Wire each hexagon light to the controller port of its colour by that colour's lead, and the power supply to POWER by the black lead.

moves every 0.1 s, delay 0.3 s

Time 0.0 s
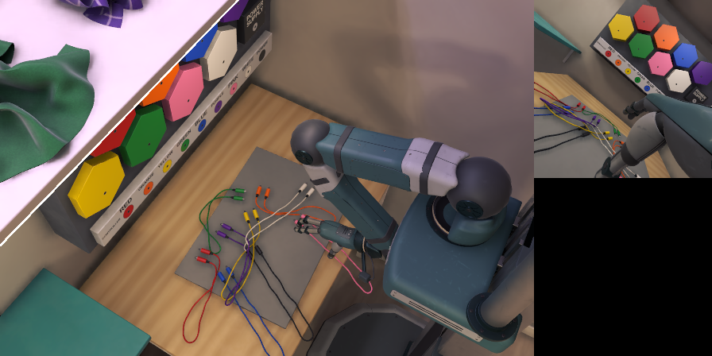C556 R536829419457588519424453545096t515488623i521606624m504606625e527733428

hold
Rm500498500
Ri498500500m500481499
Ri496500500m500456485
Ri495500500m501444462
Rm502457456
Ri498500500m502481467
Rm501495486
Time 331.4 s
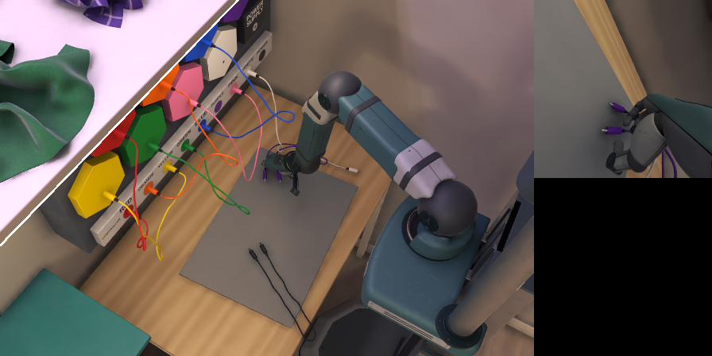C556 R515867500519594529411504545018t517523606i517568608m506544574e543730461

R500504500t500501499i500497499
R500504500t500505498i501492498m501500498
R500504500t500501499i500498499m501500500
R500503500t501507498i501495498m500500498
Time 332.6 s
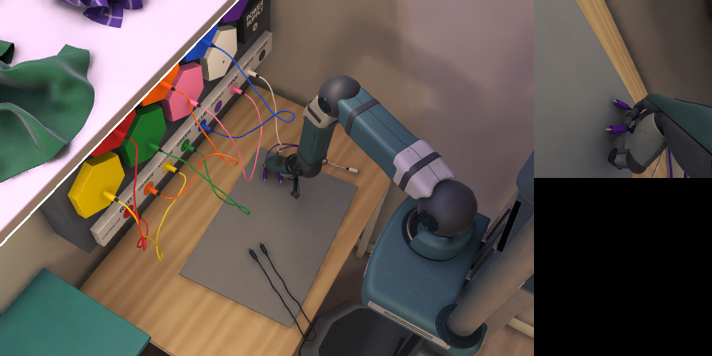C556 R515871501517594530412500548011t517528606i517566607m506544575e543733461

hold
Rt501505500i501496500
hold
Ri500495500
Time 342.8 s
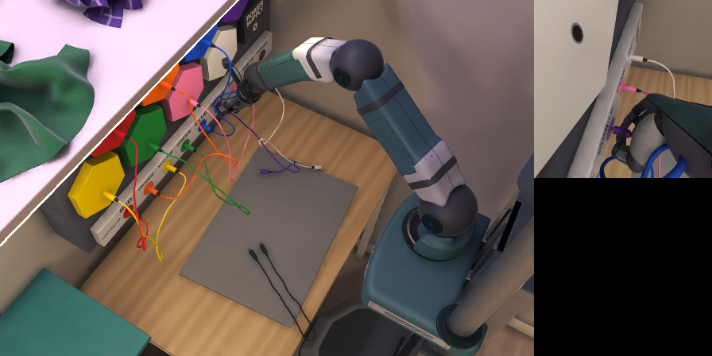C556 R471799503428568488547561564001t517535606i519557608m507545563e545689442

R493499504500501500500
hold
hold
hold
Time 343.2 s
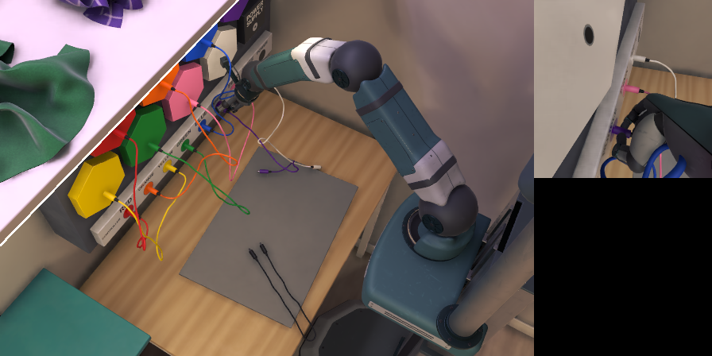C556 R470799504428568488547561563000t516536606i519557608m507545563e544690442

R498499501
R500499500
Rt503513492i503488492m500499502
R500499500t501502498i500500498m500500506
Rt501493500i499509500m500497509
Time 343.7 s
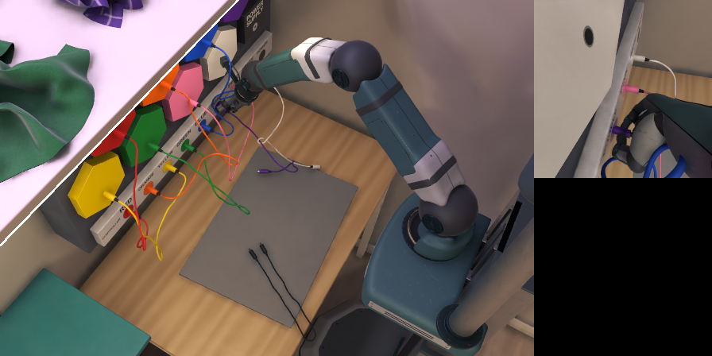C556 R470799504428568488548562563000t516536606i519557608m507545563e544690442

Rt500491501i499510501m500499505
R500500500t500490501i499509501m500500502
Rt500496500i499504500m500500503
Ri500501500m500500504
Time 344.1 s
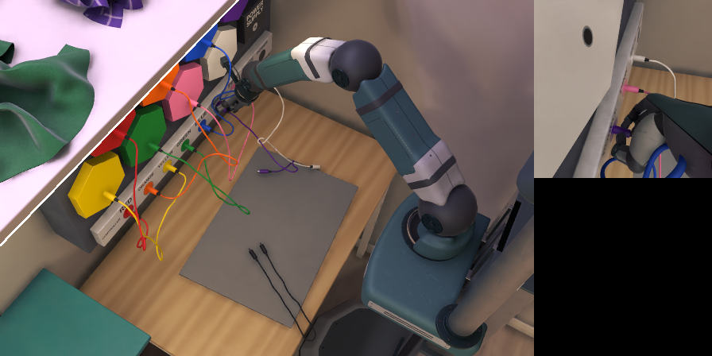C556 R470798504428568488548562563002t517534606i518560607m507544569e544690442

Ri500499500m500500503
Rt500501500m499501503
R500500500t500499500i500501500
R502498500
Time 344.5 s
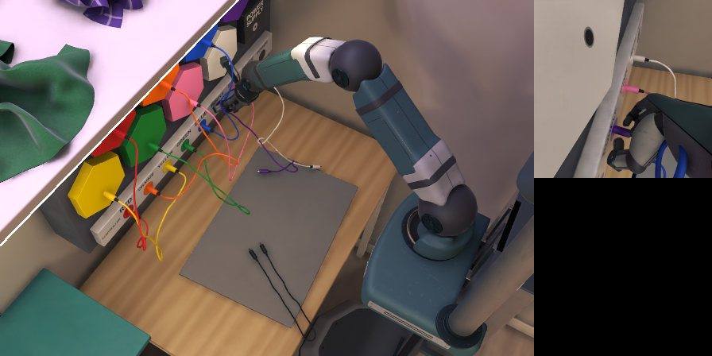C556 R470798504428568488548562563014t517526606i517568608m507543572e544690442

R505496501t499495500i499505500
R510491502501500500500t499495500
R515488500t499494500i499505500m500500499
R521491494500502500500t498489505i498510504
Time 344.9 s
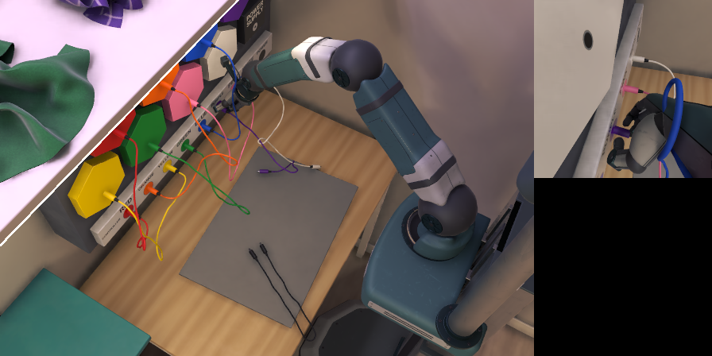C556 R470798504428568488548561563014t517526606i517568608m506544575e545689442

R528497486499504500500
R541499477499504500500
R553500469500504500500
R559500465500504500500i500501500
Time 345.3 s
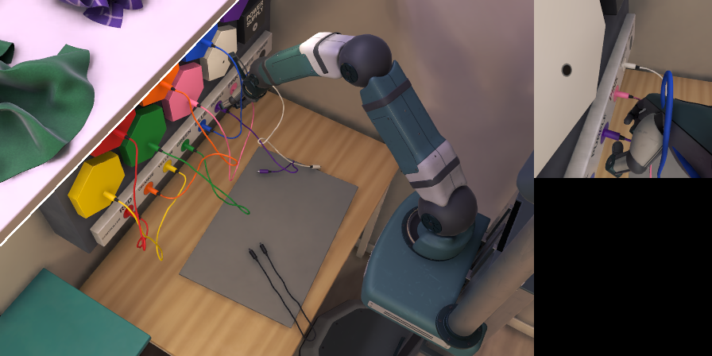C556 R476794503428568490548561563025t516519607i516575609m506544575e549684440

R560501464500504500500
R557508464502501499500
R552518465504497499500
R536531470508489498500
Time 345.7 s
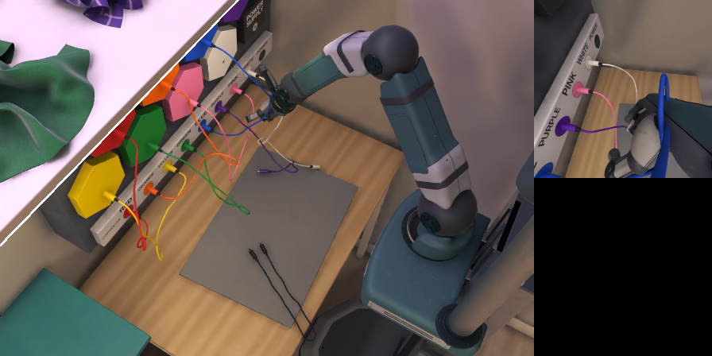C556 R494794494427568494551562560035t515512611i515581612m506544574e559673433

R519542477511483497500
R505550484514479496500
R497552488515477495500
R494551489516476495500
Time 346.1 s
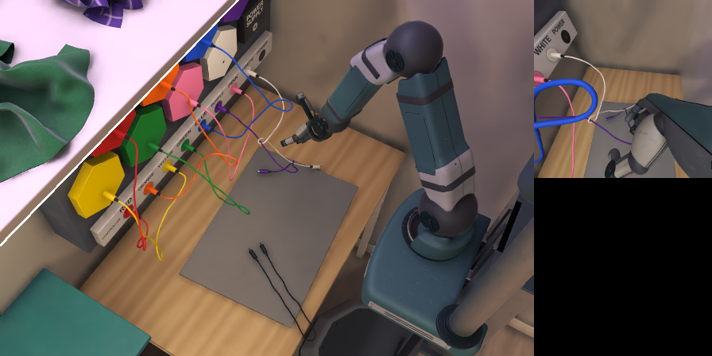C556 R519801477427569495549556566035t515512611i515581612m506544574e564669431

R494551489516477495500t501506495i501494496
R494551489517478495500t502512495i502488496
R494551491517478495500t502511496
R493549499516481494500t501509499
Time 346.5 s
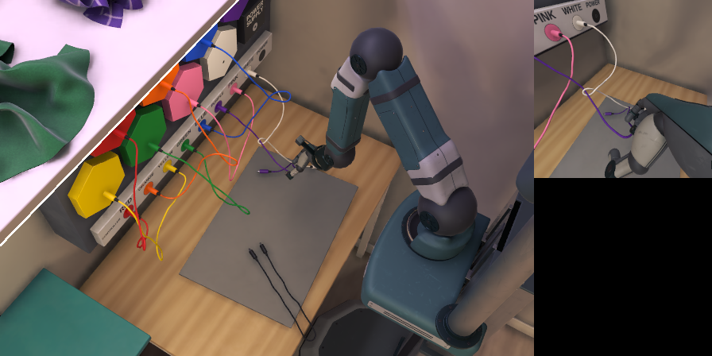C556 R519823471435575488526536589035t515512611i515581612m506544574e552687445

R493545510514486495500t501507500i501494500
R494537524511493496500t500500499i500498499
R496529535507498498500t500501498i501492497m501500498
R497520541504502499500t500500499i500498500m501500500
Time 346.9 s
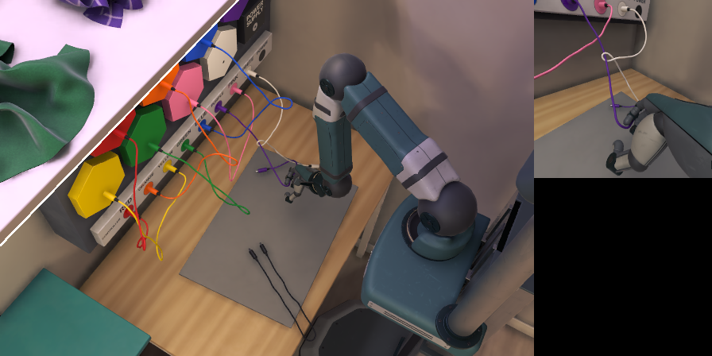C556 R517845468446584489498512599018t517524607i517570608m506544574e541712454

R497514542502504499500t500502501
R498511542500505500500t500502500i500498500m500500501
R499510541500505500500t501510497i502490496m500500498
R499508537500504500500t500502499i500497499m499500500
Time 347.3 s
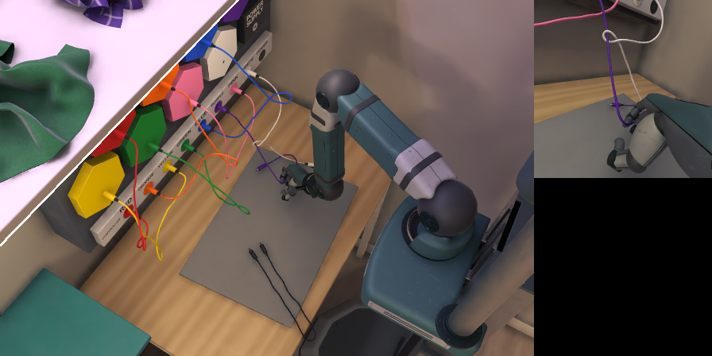C556 R514859481450587496492500600012t517526605i518564606m506544573e542727459

R500506531500504500500t500499501i499503501
R501504518t500496502
Rm500500501
hold
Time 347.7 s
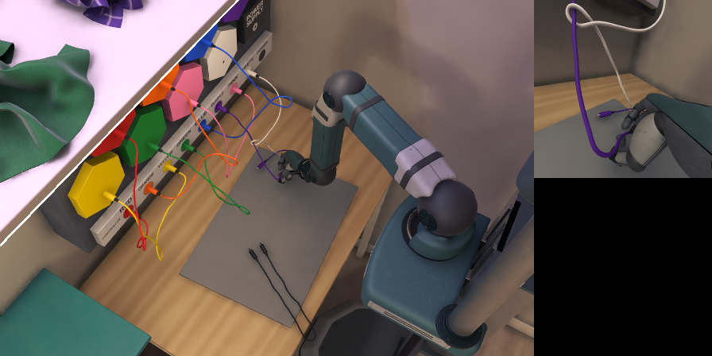C556 R513863496450587499498500600005t517532605i519559605m507544573e547731463

hold
hold
hold
hold
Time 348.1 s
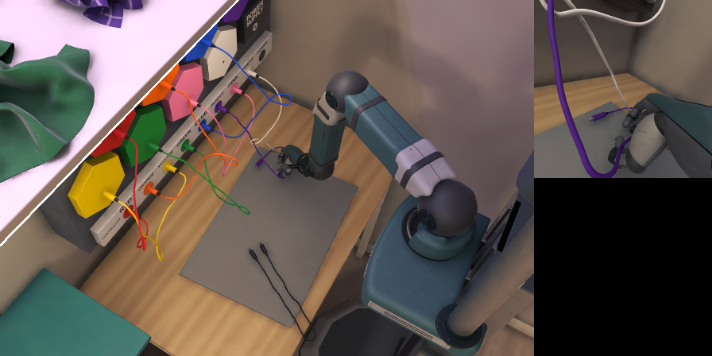C556 R513864502450587500501500600010t517529606i518565607m506543574e548733464

hold
hold
hold
hold
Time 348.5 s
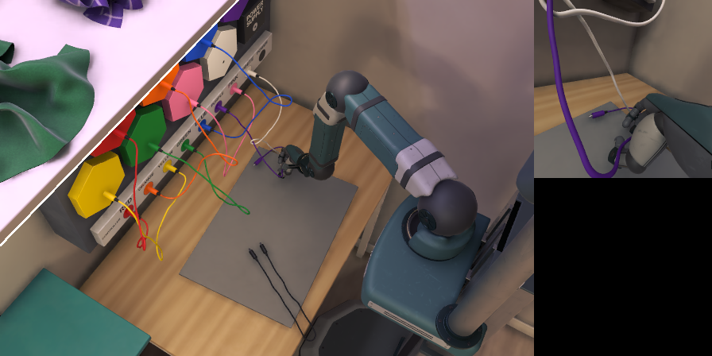C556 R513864502450587500501500600010t517529606i518565607m506543574e548733464

hold
hold
hold
hold
